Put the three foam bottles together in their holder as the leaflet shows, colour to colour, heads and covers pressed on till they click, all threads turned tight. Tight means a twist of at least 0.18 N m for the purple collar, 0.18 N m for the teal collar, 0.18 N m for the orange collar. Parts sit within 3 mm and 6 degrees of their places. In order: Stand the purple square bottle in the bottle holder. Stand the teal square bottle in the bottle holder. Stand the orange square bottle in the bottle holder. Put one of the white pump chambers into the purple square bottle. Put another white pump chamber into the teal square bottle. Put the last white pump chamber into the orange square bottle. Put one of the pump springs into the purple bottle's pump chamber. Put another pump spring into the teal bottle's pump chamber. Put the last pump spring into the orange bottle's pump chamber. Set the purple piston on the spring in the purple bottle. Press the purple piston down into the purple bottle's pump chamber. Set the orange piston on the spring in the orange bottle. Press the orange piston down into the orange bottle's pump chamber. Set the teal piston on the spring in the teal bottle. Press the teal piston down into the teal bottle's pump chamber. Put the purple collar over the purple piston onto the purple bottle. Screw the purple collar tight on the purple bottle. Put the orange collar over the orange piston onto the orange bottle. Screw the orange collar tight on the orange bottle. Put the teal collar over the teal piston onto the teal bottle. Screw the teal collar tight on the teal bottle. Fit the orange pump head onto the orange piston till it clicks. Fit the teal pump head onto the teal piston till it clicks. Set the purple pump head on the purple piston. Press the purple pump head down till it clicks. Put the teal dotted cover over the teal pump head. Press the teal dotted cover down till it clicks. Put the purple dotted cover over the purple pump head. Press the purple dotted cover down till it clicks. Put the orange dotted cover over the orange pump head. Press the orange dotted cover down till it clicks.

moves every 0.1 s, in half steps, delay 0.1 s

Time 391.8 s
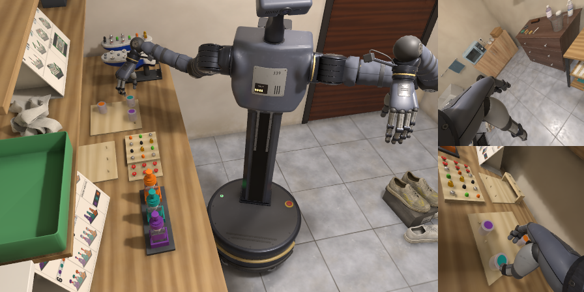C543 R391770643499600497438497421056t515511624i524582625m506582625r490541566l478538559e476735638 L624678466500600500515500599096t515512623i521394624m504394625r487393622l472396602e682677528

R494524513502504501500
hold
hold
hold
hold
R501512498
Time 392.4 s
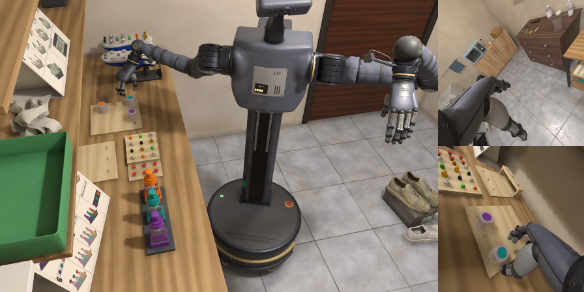C543 R390774646498600498436497423056t515511624i524582625m506582625r490541566l478538559e474735637 L624679466500600500515500599096t515512623i521394624m504394625r487393622l472396602e682677528

R502526494
R501534496
R501534498
R500528500
R500522500
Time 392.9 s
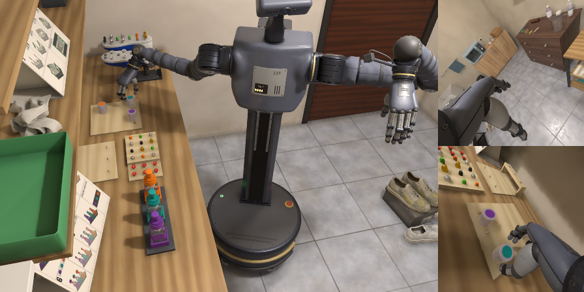C543 R390780645498600498436497423056t515511624i524582625m506582625r490541566l478538559e475738636 L624679466500600500515500599096t515512623i521394624m504394625r487393622l472396602e682677528

R500512500
hold
hold
Rt500505500i500496500m500496500
Rt500506500i500495500m500495500
Ri500495500m500495500
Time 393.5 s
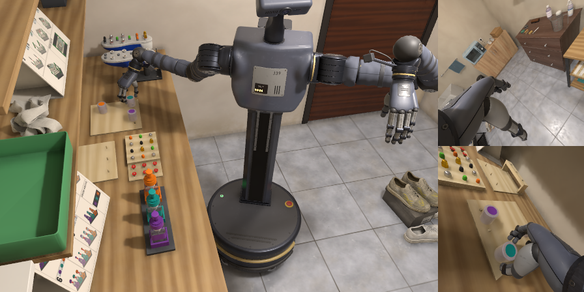C543 R390783645498600498436497423052t515513624i524580625m506580625r490541566l478538559e475738635 L624679466500600500515500599096t515512623i521394624m504394625r487393622l472396602e682677528

Rt500504500i500495500m500495500
Rt500504500i500495500m500495500
Ri500495500m500495500
Rt500504500i500495500m500495500
Rt500499500i500498500m500498500
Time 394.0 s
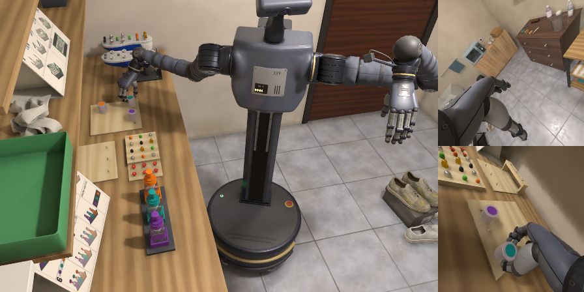C543 R390783645498600498436497423039t515518624i524572625m506572626r490541566l478538559e475738635 L624679466500600500515500599096t515512623i521394624m504394625r487393622l472396602e682677528

Rt500507499i499498500m500497499l501501500
Rt501515498i499495499m500494498r500500497l501501498
R500498500t502522495i499492498m500492497
R500484500t502519496i499491498m500491497l501500497
R498468496t501520495i499489497m500489496r500500497
R488452483503498500500m500489497l500500498
